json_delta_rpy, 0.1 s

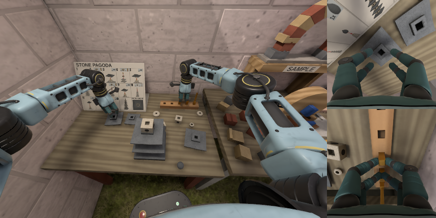R 619 -265 770, 0 0 -100, 96 -27 0, 8, tips 18 -11 131, 19 13 131, -19 6 128, -19 -5 128. L 606 178 777, 0 0 -100, -80 -60 0, 36, tips 19 26 131, 19 -26 131, -19 -26 131, -19 26 131. Base. Camera 133 -19 1251, 66 -16 -74, -23 -97 0

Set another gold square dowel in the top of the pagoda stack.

{"right": {"position": {"x": -3.5, "y": 3.3, "z": 14.5}, "grip": 0.00}}
